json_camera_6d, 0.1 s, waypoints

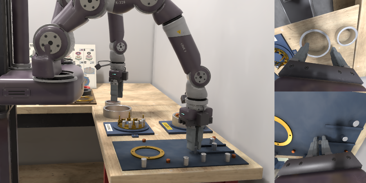R 179 170 1043, -2 98 20, 90 -7 44, 15. L -91 23 1474, -4 98 19, 22 -18 96, 73. Base. Camera 390, 4 -98 -19
{"right": {"position": [0.179, 0.170, 1.043], "rotation": [-0.444, -0.185, 0.876, 0.895, -0.065, 0.440], "gripper": 0.015}, "left": {"position": [-0.091, 0.023, 1.474], "rotation": [-0.974, -0.078, 0.212, 0.223, -0.177, 0.959], "gripper": 0.073}, "base": [0.000, 0.000, 0.000]}

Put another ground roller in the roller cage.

{"right": {"position": [0.180, 0.150, 1.039], "rotation": [-0.449, -0.185, 0.874, 0.893, -0.058, 0.446], "gripper": 0.010}, "left": {"position": [-0.091, 0.023, 1.475], "rotation": [-0.975, -0.078, 0.208, 0.219, -0.176, 0.960], "gripper": 0.073}, "base": [0.000, 0.000, 0.000]}
